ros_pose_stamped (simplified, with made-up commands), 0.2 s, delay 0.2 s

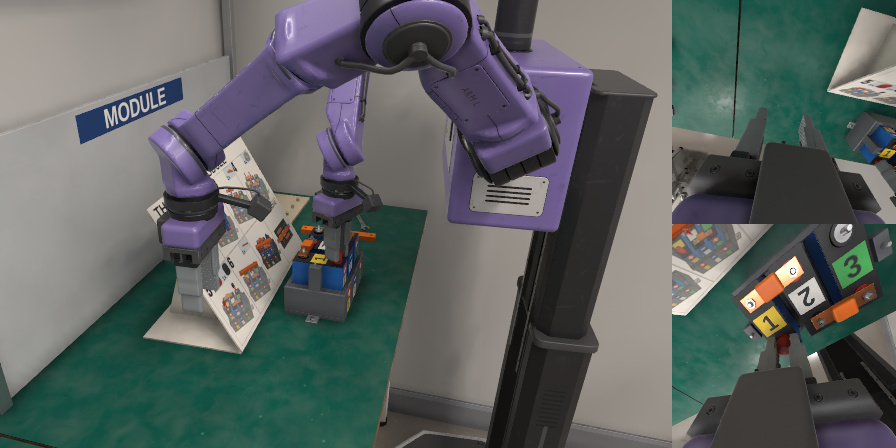R 317 42 935, 1 0 -100, -49 -87 -1, 18. L 467 337 1013, 0 0 -100, -3 -100 0, 46. Base. Camera 195 943 1435, 12 -89 -44, -99 -15 3
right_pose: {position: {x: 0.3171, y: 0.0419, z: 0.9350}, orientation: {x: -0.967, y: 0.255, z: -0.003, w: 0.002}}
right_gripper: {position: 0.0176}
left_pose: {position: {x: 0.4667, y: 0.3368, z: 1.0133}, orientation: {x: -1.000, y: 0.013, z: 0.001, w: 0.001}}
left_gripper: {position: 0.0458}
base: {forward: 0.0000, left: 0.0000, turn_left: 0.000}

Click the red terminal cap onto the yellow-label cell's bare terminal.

right_pose: {position: {x: 0.3172, y: 0.0421, z: 0.9399}, orientation: {x: -0.967, y: 0.255, z: -0.003, w: 0.001}}
right_gripper: {position: 0.0326}
left_pose: {position: {x: 0.4667, y: 0.3367, z: 1.0129}, orientation: {x: -1.000, y: 0.013, z: 0.001, w: 0.001}}
